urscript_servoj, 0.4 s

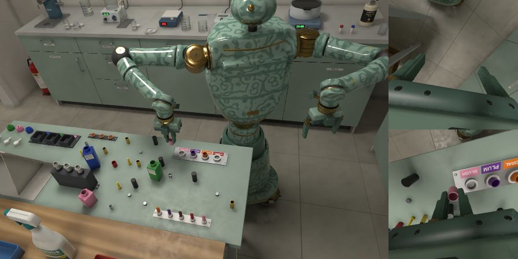R joints 57 104 -70 140 106 -84 84, 262 -404 84, -1 0 -100, 35 94 -1, 20. L joints 97 51 -91 124 123 -108 108, 399 198 132, 0 0 -100, 0 100 0, 110. Torso joints 322. Base. Camera 1125 -323 952, -72 2 -69, 12 99 -9
servoj([0.9960, 1.8224, -1.2135, 2.4437, 1.8458, -1.4726, 1.4605]) # right
rq_move(208) # right
servoj([1.6917, 0.8878, -1.5932, 2.1638, 2.1478, -1.8812, 1.8773]) # left
rq_move(0) # left
set_torso([0.322])
set_base([0.000, 0.000, 0.0000])

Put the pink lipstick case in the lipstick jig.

servoj([0.9456, 1.6041, -1.1790, 2.4105, 1.7743, -1.5688, 1.6662]) # right
rq_move(220) # right
